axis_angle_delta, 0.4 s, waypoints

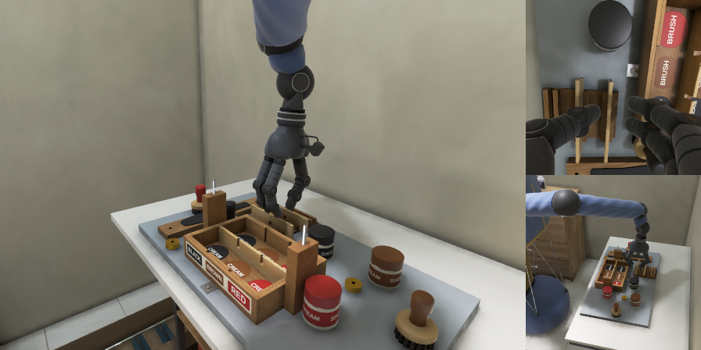R 858 -104 105, -8 0 -100, -100 -6 8, 32, tips 0 -28 176, 15 27 178, -15 27 178. Base. Camera 446 -565 376, 58 75 -31, 80 -60 3

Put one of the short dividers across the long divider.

position: 0.4 0.1 -0.8; rotation: -0.13 -0.99 0.04 1.0; gripper: 3.2; thumb: 0.0 0.0 0.0; index: 0.0 0.0 0.0; middle: 0.0 0.0 0.0
base: 0.0 0.0 0.0
